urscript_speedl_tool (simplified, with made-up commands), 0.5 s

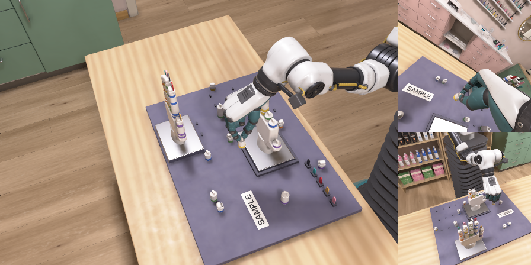R 33 749 621, -3 100 -3, -97 -4 -24, 0, tips 14 41 124, 16 55 125, 6 44 64, -10 41 57, -21 40 52. Base. Camera 1783, -7 76 65, 100 9 0

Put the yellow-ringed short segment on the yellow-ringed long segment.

speedl(in_tool([-0.121, -0.118, -0.124, -0.06, 0.03, 0.05]), a=5)
rq_move(255)
set_thumb([0.000, 0.000, 0.000])
set_index([0.000, 0.000, 0.000])
set_middle([0.000, 0.002, -0.003])
set_ring([-0.001, 0.005, -0.004])
set_little([-0.001, 0.003, -0.003])
set_base([0.000, 0.000, 0.000])
